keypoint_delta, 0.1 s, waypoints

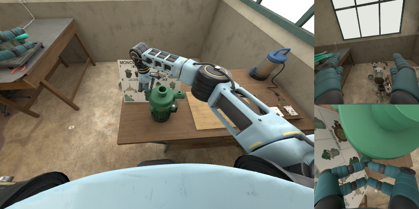R -52 480 406, 9 99 -8, -33 -5 -94, 4, tips 19 -10 109, 19 11 109, -19 8 108, -19 -8 108. L -455 149 320, -12 7 99, 98 14 11, 112, tips 19 66 131, 19 -66 131, -19 -66 131, -19 66 131. Base. Camera 676, 0 84 53, 100 0 0

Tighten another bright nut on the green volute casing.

R500500498496501495504500502t500503498i500495497m500496498r500504498 L500500500i500500500m500500500 B500501499
